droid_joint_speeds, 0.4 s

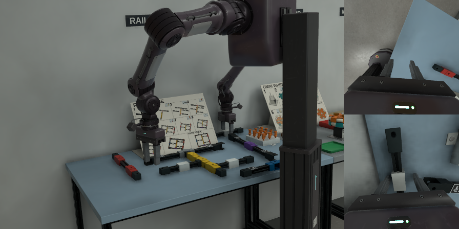R joints 56 43 -111 40 -41 14 35, 457 -477 17, 0 0 -100, -89 45 0, 64. L joints 57 85 -99 111 -50 -17 10, 300 395 152, 0 0 -100, 98 -17 0, 44. Torso joints 901. Base. Camera -555 1413 602, 58 -79 -21, -81 -58 -6

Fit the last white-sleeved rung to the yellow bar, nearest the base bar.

[0.00, 0.00, 0.00, -0.01, -0.01, 0.00, 0.00, 0.81, 0.00, 0.00, 0.00, 0.00, 0.00, 0.00, 0.00, 0.60, 0.000, 0.000, 0.000, 0.000]
